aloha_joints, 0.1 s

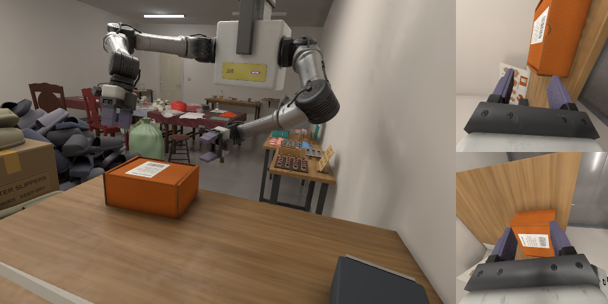R joints 91 36 -110 91 -103 59 -41, 611 -188 198, 27 6 -96, -94 -19 -28, 60. L joints 64 21 -122 112 -30 -94 29, 460 39 126, 98 -16 -16, -16 -3 -99, 60. Torso joints 601. Base. Camera 1099 397 351, -88 -38 -30, -42 90 8
[1.121, 0.375, -2.133, 1.958, -0.527, -1.635, 0.507, 0.64, 1.583, 0.629, -1.915, 1.587, -1.790, 1.035, -0.719, 0.64, 0.601, 0.000, 0.000, 0.000]

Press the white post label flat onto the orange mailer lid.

[1.102, 0.405, -2.112, 1.978, -0.553, -1.627, 0.483, 0.64, 1.587, 0.640, -1.915, 1.582, -1.781, 1.036, -0.738, 0.64, 0.601, 0.000, 0.000, 0.000]
